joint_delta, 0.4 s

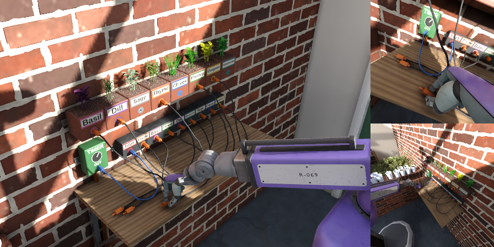R joints -17 71 23 -4 -33 35, 620 198 15, 1 31 -95, 99 -16 -4, 0, tips 15 38 122, 16 62 122, 7 33 70, -8 29 64, -17 31 57. Torso joints 709. Base. Camera -27 817 878, 58 -62 -53, -73 -68 0

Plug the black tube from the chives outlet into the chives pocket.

R568451493936578160500t502514494i502486496m500500500r500500499l500499501 B500500500
